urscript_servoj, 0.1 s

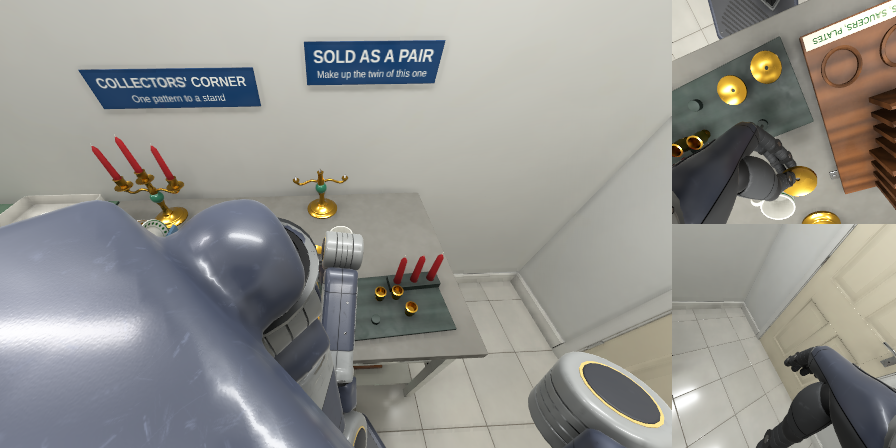R joints -26 72 86 123 -39 -103 -86, 398 -340 192, 0 0 -100, 100 0 0, 96, tips 15 -12 123, 21 106 124, 4 106 125, -13 107 122, -28 104 102. L joints -80 23 115 133 -34 -96 -157, 261 411 120, 22 86 -46, 9 45 89, 0, tips 15 -40 124, 24 -53 125, 6 -53 125, -10 -43 56, -22 -42 50. Torso joints 622. Base. Head 55 46. Camera 79 66 664, 40 57 -72, 82 -57 0
servoj([-0.4594, 1.2649, 1.5065, 2.1492, -0.6827, -1.7961, -1.5046]) # right
rq_move(0) # right
set_thumb([0.015, -0.012, 0.123]) # right
set_index([0.021, 0.106, 0.124]) # right
set_middle([0.004, 0.106, 0.125]) # right
set_ring([-0.013, 0.107, 0.122]) # right
set_little([-0.028, 0.104, 0.102]) # right
servoj([-1.3992, 0.3989, 2.0137, 2.3199, -0.6008, -1.6825, -2.7332]) # left
rq_move(255) # left
set_thumb([0.015, -0.040, 0.124]) # left
set_index([0.024, -0.053, 0.125]) # left
set_middle([0.006, -0.053, 0.125]) # left
set_ring([-0.010, -0.043, 0.056]) # left
set_little([-0.022, -0.042, 0.050]) # left
set_torso([0.622])
set_base([0.000, 0.000, 0.0000])
set_head([0.9625, 0.8043])

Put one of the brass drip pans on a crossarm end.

servoj([-0.4576, 1.2655, 1.5046, 2.1496, -0.6846, -1.7980, -1.5053]) # right
servoj([-1.1623, 0.1644, 1.8420, 2.3122, -0.4024, -1.8305, -2.7470]) # left
set_thumb([0.016, -0.049, 0.121]) # left
set_index([0.023, -0.048, 0.124]) # left
set_middle([0.006, -0.048, 0.123]) # left
set_ring([-0.011, -0.044, 0.055]) # left
set_little([-0.021, -0.042, 0.050]) # left
set_base([0.000, 0.000, -0.0001])
